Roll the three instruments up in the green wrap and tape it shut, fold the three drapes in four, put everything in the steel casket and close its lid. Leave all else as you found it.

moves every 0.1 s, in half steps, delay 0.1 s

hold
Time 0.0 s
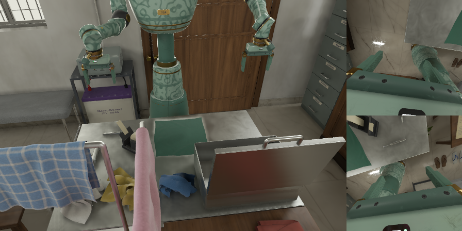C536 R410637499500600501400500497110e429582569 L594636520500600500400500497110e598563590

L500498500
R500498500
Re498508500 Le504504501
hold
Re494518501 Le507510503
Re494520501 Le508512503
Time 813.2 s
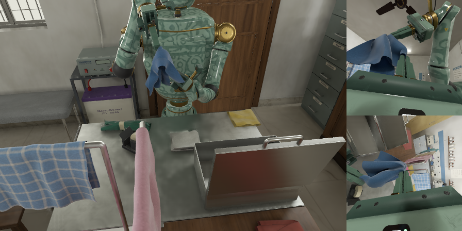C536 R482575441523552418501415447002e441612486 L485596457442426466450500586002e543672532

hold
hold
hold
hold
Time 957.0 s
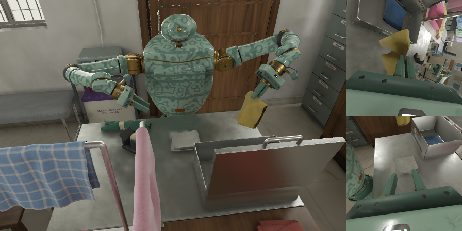C536 R466650463582557494503486401040e371631517 L574636454440569460427432492005e633606543

L476484489503500479500e472458472
L478484491505502481500e468458472
L478484489505502481500e468460472
L478484489503502479500e467466470
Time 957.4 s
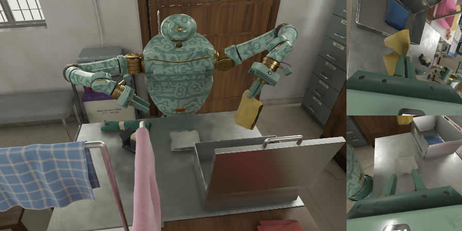C536 R466650463582557494503486401040e371631517 L569633451451579463417445491005e627596537

L478484489503502479500e467470468
L478484491503502481500e469476470
L487488494503500490500e481486481
hold
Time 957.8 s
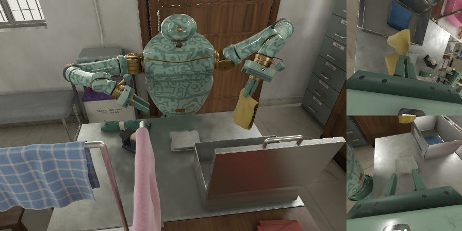C536 R466650463582557494503486401040e371631517 L564630449463587467410458491005e620589531

L502498502500500500500
hold
hold
hold
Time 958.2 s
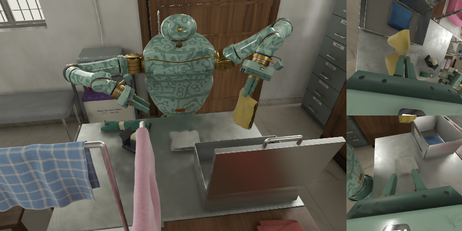C536 R466650463582557494503486401040e371631517 L564629449464587467409459491005e619589530

hold
hold
hold
hold
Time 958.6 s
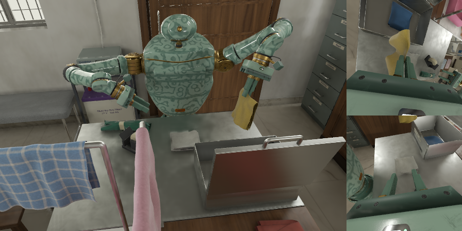C536 R466650463582557494503486401040e371631517 L564629449464587467409459491005e619589530

hold
hold
hold
hold
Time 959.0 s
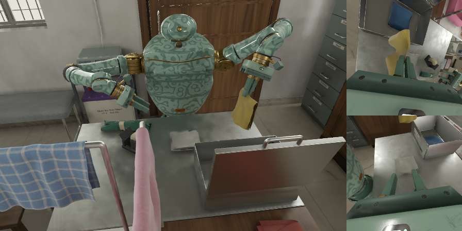C536 R466650463582557494503486401040e371631517 L564629449464587467409459491005e619589530

hold
hold
hold
hold
